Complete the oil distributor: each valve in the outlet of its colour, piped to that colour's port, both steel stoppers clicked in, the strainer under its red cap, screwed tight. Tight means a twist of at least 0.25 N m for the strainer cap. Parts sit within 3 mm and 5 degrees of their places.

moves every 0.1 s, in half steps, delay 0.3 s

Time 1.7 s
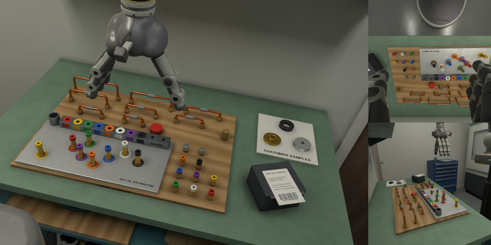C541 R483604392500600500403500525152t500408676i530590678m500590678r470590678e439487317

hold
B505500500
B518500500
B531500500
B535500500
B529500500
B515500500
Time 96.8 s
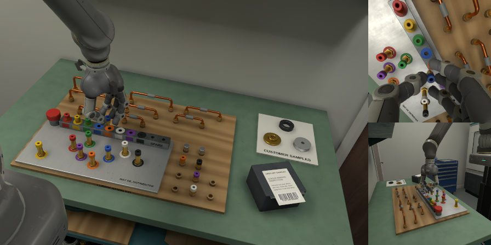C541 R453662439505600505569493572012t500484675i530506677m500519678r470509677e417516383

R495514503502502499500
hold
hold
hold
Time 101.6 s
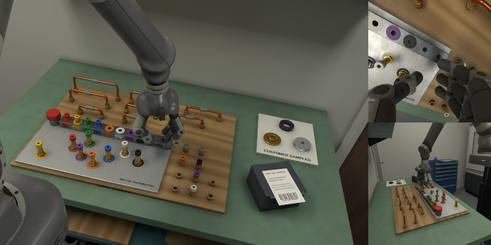C541 R498666422508600501597492523026t500475676i530523678m500523678r470523678e435522389

R532516487500508500500
R515516494500504500500
R506508499
hold
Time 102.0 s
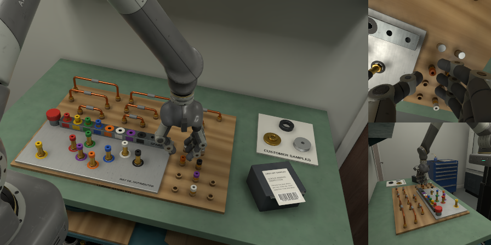C541 R513670416507600500599493510026t500475676i530523678m500523678r470523678e448527392

hold
R500506500
R501514502
R501520502
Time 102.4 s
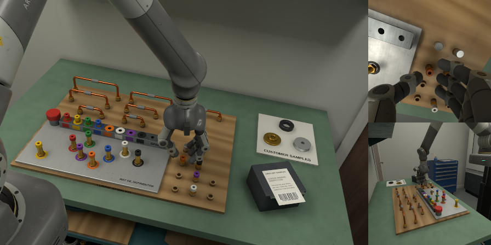C541 R514671416507600500599493510026t500475676i530523678m500523678r470523678e449527392

R500522500
R498520501
R500514500
hold
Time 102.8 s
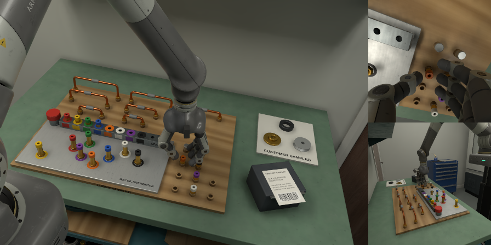C541 R514675416507600500599493510026t500475676i530523678m500523678r470523678e450529393

hold
R500500500
Rt500506500i500495500m500495500r500495500
hold
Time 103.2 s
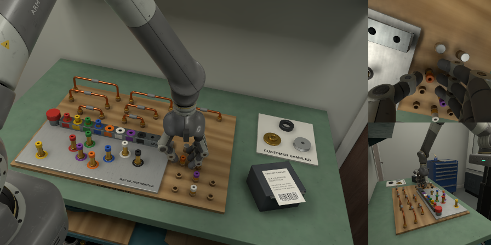C541 R514677416507600500599493510026t500475676i530523678m500523678r470523678e451531394

Rt500506500i500495500m500495500
Rt500506500i500495500m500494500r500495500
Rt500506500i500495500m500495500r500495500
Rt500501500i500495500m500499500r500495500
Ri500495500r500495500
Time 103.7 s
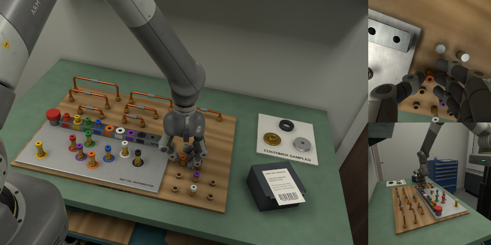C541 R514677416507600500599493510015t500480676i530518678m500519678r470518678e451531394

Rt500500499i500495500r500495500
Ri500495500r500495500
Ri500495500r500495500
Rt500504499i500499500m500497499r500500499
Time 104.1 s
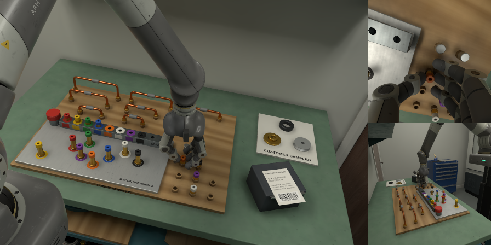C541 R514677416507600500599493510014t500481677i530513678m500518679r470512678e451531394

Rt500506498i500500499m500496499r500501499
R499496498
R499488498i500500499m500495498r500499500
R500476500r500499500
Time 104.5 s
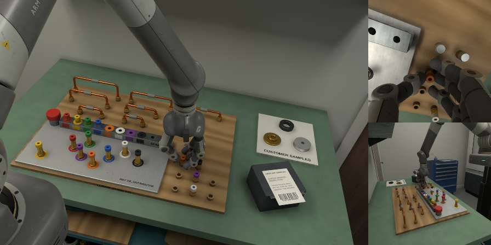C541 R514677416507600500599493510014t500481676i530508678m500518679r470508678e451531394

R500466500m500494498
R490464503500498500500
R473470513500492500500
R454476520500486500500
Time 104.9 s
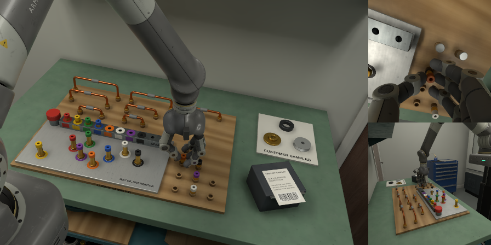C541 R514673416507600500599493510012t500483676i530509677m500518679r470509677e449528392

R436482528500480500500e451482495
R420486532500476500500
R411486537500474500500
R408486536498472501500
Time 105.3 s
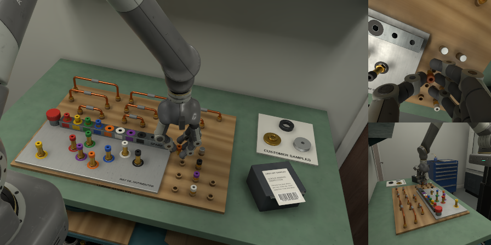C541 R506667419507600502598493517012t500483676i530509677m500518679r470509677e442523390

R409486538498472501500
R407490539500474500500
R407492539500472500500
R411494537500472500500
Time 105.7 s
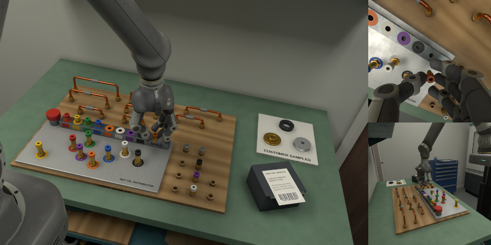C541 R487664428507600503592493537012t500483676i530509677m500518679r470509677e430519387

R416498534500476500500
R429504529499480503500
R446510523499484503500
R466514514500488500500
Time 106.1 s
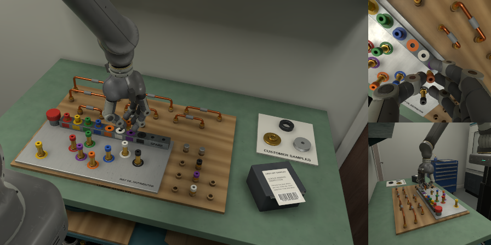C541 R469662435506600504584493554012t500483676i530509677m500518679r470509677e422518385

R481516508
R493512504
R500506500501500502500
hold
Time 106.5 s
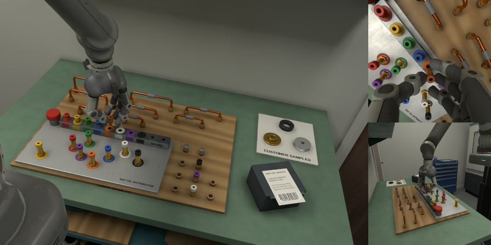C541 R456665440506600504576493565012t500483676i530509677m500518679r470509677e416520386

hold
hold
R500504500503500494500
R499510498506500490500
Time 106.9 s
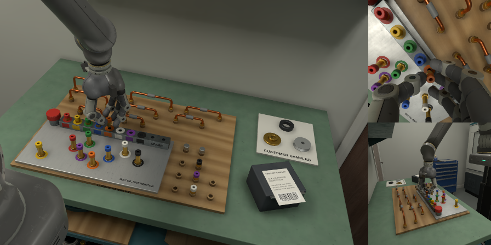C541 R455666441505600504576493565012t500483676i530509677m500518679r470509677e417520386

R498510496
R499508498
R503508501502500499500
R501506502
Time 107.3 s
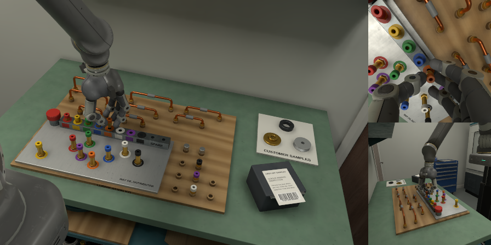C541 R455667440509599507576489565012t500483676i530509677m500518679r470509677e414521386

R499502498
R500500500
hold
hold
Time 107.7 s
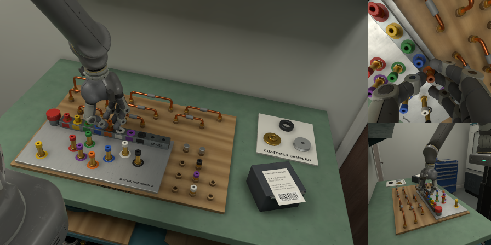C541 R455669440510599508575488564012t500483676i530509677m500518679r470509677e414521387

R500504500
R500508500
R500508500
R500506500t500502499m500495498
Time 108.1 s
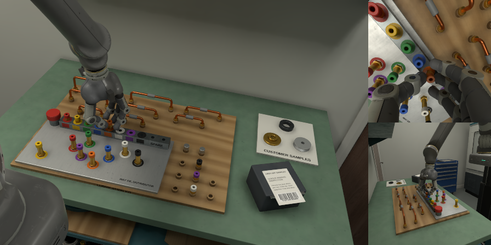C541 R456669440510599508575488564012t500483676i530509677m500518679r470509677e415521387

R499504498t500501500m500498500
Rt500499500i500501500m500501500r500501500
Rt500498500i500503500m500502500r500503500
Rt500496500i500504500m500504500r500504500
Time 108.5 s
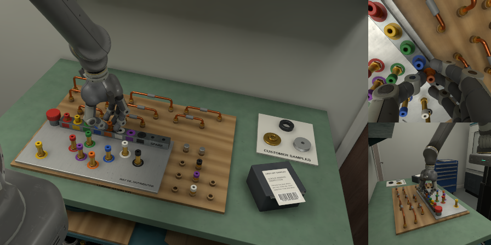C541 R455671441510599508575488564012t500483676i530509677m500518679r470509677e415522388

Rt500495500i500505500m500504500r500505500
Rt500494500i500511501m500506500r500511501
Ri500510501m500502499r500510501
Ri500508501m500500499r500508501
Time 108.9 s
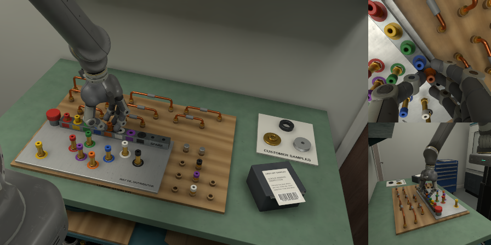C541 R455671440510599508575488564018t500480676i530511677m500521679r470511677e415522388

Ri500504500r500504500
R500498500r500502500
R500490500
R502482499
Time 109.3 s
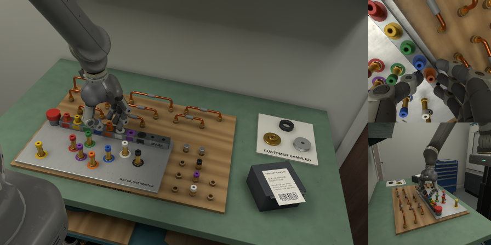C541 R455671440510599508575488564025t500476676i530521678m500524678r470521678e415522388

R504472498500502500500
R509466495500504500500e489484483
R527470483498514501500
R548478471498524501500
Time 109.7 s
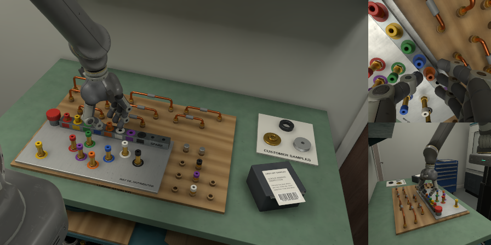C541 R456669440510599508575488564025t500475676i530522678m500524678r470523678e415521387

R568486458498532501500
R581492449499538503500
R587494443499544503500
R588496440498544501500
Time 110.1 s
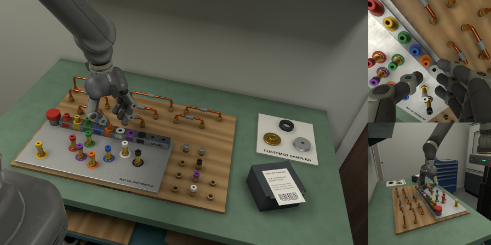C541 R463662436510599506584488554025t500475676i530523678m500524678r470523678e416517384

R585502438498544501500
R586506437500546500500
R585510435501544502500
R582514433499544503500e550518516
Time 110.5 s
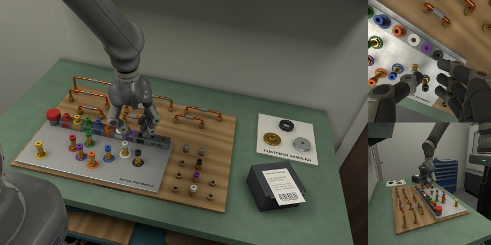C541 R483661423510600502597490523025t500475676i530523678m500524678r470523678e426516385

R581518431499544503500e548522517
R580518434500544500500e555520513
R574516435500542500500e556518510
R568514438500538500500e552518508
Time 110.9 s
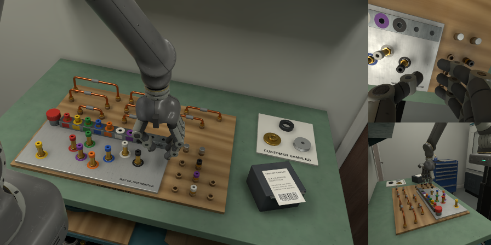C541 R499663410508600499599492493025t500475676i530523678m500524678r470523678e434518387

R554516448500530500500e547520506
R538518461500522500500e537518505
R522518477500514500500e525516504
R510516490e515512506
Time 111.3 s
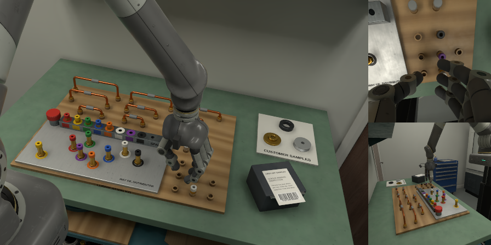C541 R517668394507600497591493459025t500475676i530523678m500524678r470523678e450524390

R504508495502502499500e505506504
Re501502502
hold
hold
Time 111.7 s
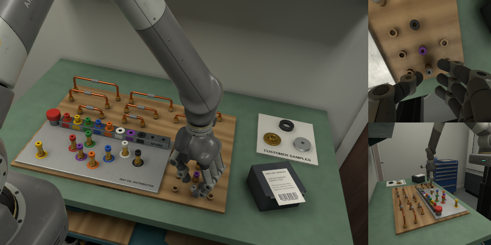C541 R521671389506600496587493451025t500475676i530523678m500524678r470523678e454527391

R497506504
R498514505
R499520503
R500520500
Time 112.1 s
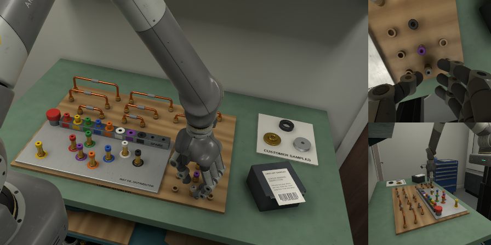C541 R521671389506600497587493451025t500475676i530523678m500524678r470523678e454527391

R500518500
R500514500t500505500i500496500m500496500r500496500
Ri500495500m500495500r500495500
Rt500505500m500495500r500495500
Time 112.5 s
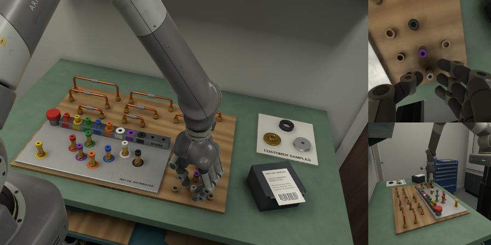C541 R521676390506600497587493451025t500475676i530523678m500524678r470523678e455530392

Rt500505500i500495500m500495500r500495500
Rt500505500i500495500m500495500r500495500
Rt500505500i500495500m500495500r500495500
Rt500500499i500495500m500500499r500495500
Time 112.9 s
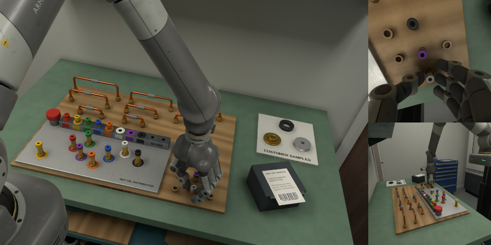C541 R521677390506600497587493451016t500480676i530518678m500519678r470518678e456530392

Rt500499499i500495500m500500499r500495500
Ri500495500r500495500
Ri500495500r500495500
Rt500502500i500500499r500500499
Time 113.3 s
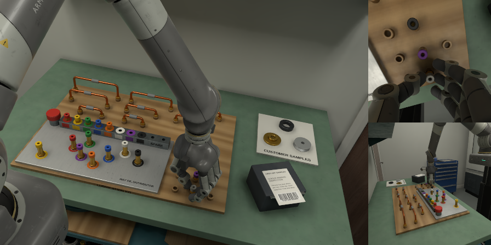C541 R521677390506600497587493451013t500482677i530513678m500518679r470513678e456530392

Rt500505499i500500499m500498499r500500499
hold
R500492500m500497499
R500482500m500496499
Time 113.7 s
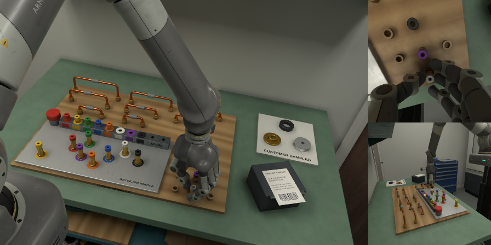C541 R521677390506600497587493451014t500481676i530509678m500518678r470508678e456530392

R498470501t500502499r500499500
R496464502498498501500
R485468515498490501500
R472476529500480500500
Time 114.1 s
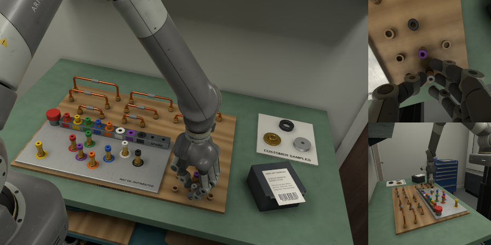C541 R521674390506600497587493451012t500483675i530509677m500519678r470509677e454528391

R456484545500472500500
R442490557500464500500
R433492564500456500500
R427492567500454500500
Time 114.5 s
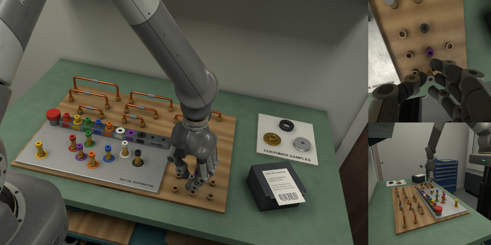C541 R517668394506600498592493460012t500483675i530509677m500519678r470508677e447523389

R427490567500454500500
R425490568500452500500
R425492566500454500500
R422492565500454500500
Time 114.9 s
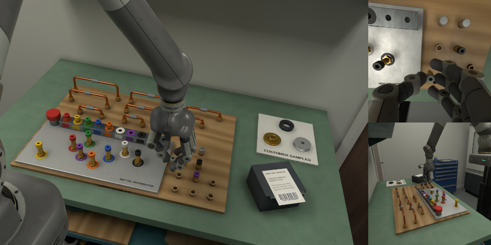C541 R501666409507600500599493493012t500483675i530509677m500519678r470508677e437519388

R421490564500452500500
R422490561501454502500
R429492557501458502500
R435496552500460500500
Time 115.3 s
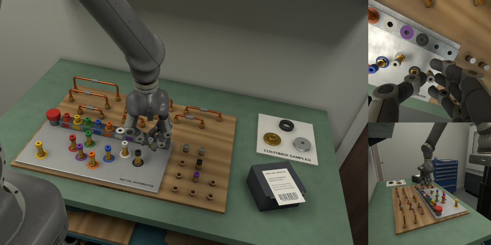C541 R487664422507600502597493524012t500483675i530509677m500519678r470508677e430518387

R445504541500468500500e475510504
R459512529501478502500
R477516517501488502500
R492514507500494500500
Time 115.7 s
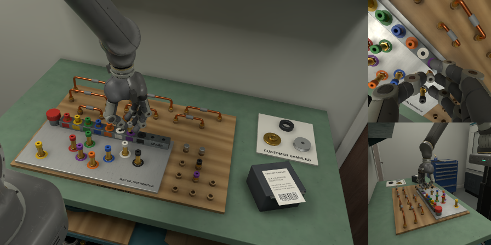C541 R470663435506600504583493555012t500483675i530509677m500519678r470508677e423517385

R498508501
hold
hold
R500506500504500498500
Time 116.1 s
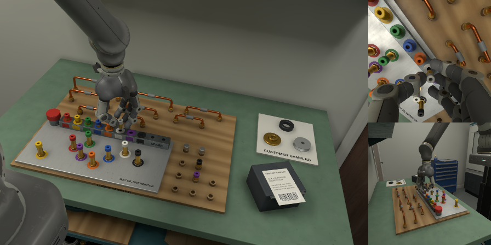C541 R464666439506600504576493565012t500483675i530509677m500519678r470508677e421520387

R497510499505500497500
R497510499
R500508500502500499500
R500508500
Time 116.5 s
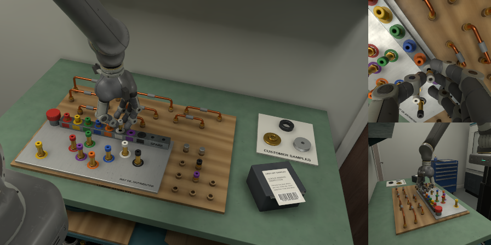C541 R464666439506600505576492565012t500483675i530509677m500519678r470508677e421520387

R499506498
R500504500
hold
hold
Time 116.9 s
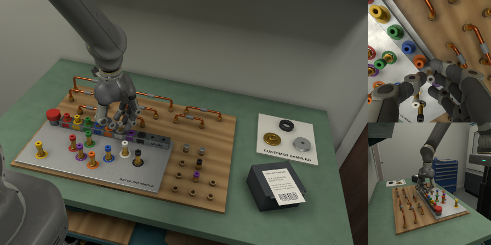C541 R464669439507600507576490565012t500483675i530509677m500519678r470508677e422521388

hold
R499502498
R500506500
R500508500
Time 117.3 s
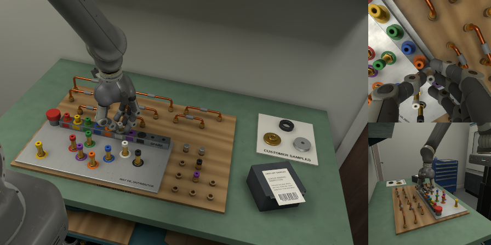C541 R464669439507600507576490565012t500483675i530509677m500519678r470508677e422521388

R500506500m500497499
Rt500501500m500499500
Rt500499500i500501500m500501500r500501500
Rt500498500i500503500m500502500r500503500
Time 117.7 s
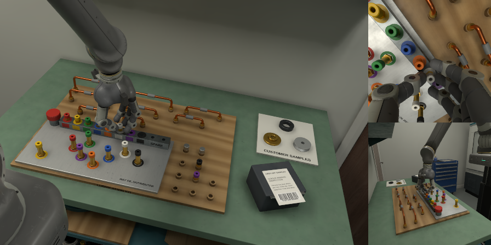C541 R464671439507600507576490565012t500483675i530509677m500519678r470508677e422522389

Rt500496500i500504500m500503500r500504500
Rt500495500i500505500m500504500r500505500
Rt500494500i500511501m500505500r500512501
Rm500502500
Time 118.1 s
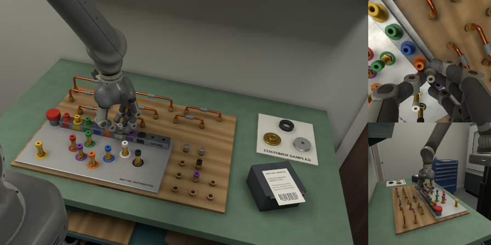C541 R464671439507600507576490565015t500482676i530510677m500520678r470509677e422522389

Ri500508501r500509501
Rm500499500r500504500
hold
R500492500
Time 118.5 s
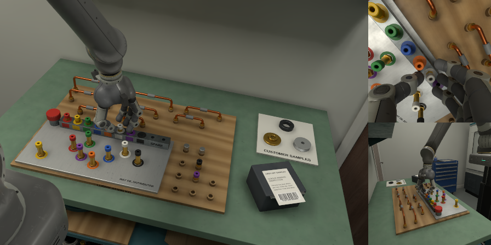C541 R464671439507600507576490565025t500476676i530520678m500524678r470520678e422522389

R502482499
R503472496
R510466492499498498500
R527472483499496498500
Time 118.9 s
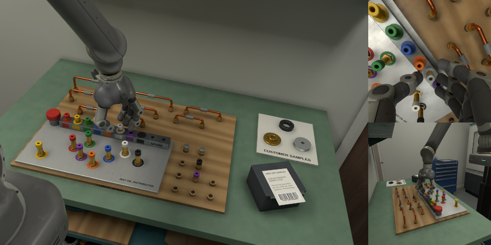C541 R464669439507600507576490565025t500475676i530523678m500523678r470522678e422521388

R548480471498492501500
R568494458498488501500
R580504450499486503500
R586508444498486501500
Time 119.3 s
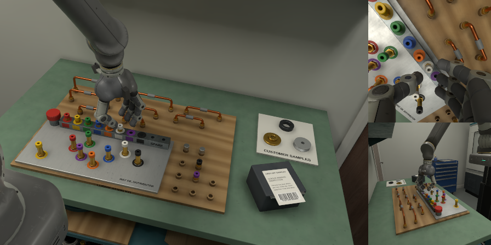C541 R468663436508599507574490566025t500475676i530523678m500523678r470523678e425516384

R588508445498486501500
R587510446498486501500
R587510443498486501500e575502487
R587510443500486500500e573504483
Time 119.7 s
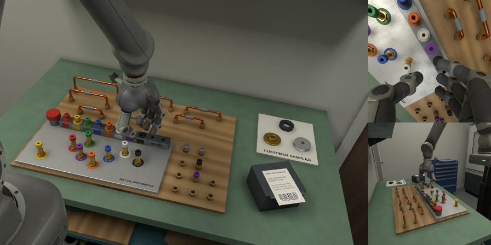C541 R486664425506600507567491574025t500475676i530523678m500523678r470523678e443514382

R586510444500486500500
R583508448498486501500
R578508451498488501500
R563512461500490500500
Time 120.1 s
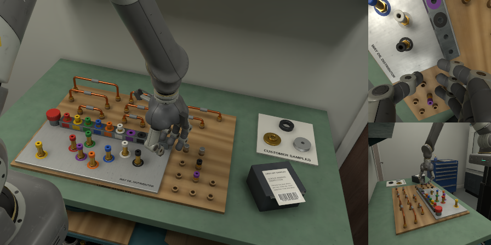C541 R505666413505600507558492581025t500475676i530523678m500523678r470523678e459514378

R545514471500494500500
R527516483500496500500
R514516492
R505508497
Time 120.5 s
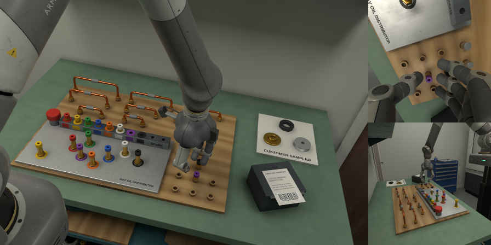C541 R521669403503600506550493586025t500475676i530523678m500523678r470523678e472517374

hold
R499500498
hold
R500502500
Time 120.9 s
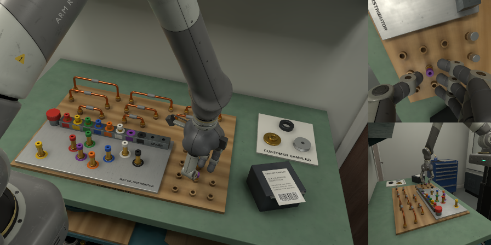C541 R524671401503600506549493587025t500475676i530523678m500523678r470523678e475518374

R501506502
R499512503
R498520501
R500522500
